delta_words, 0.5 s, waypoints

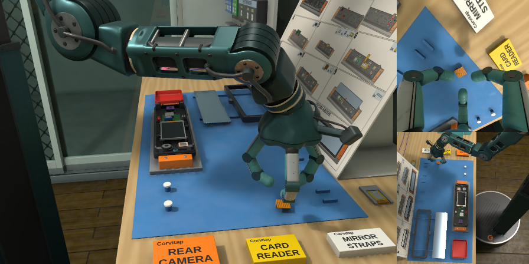R 134 330 484, -1 100 -5, -91 -3 -42, 35, tips 0 -26 137, 22 13 136, -22 13 136. Base. Camera 370, -1 41 91, 100 2 0

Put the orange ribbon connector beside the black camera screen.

R right 2 down 34 near 1 ccw 1 open 1t500500500i500500500m500501500 B500500500
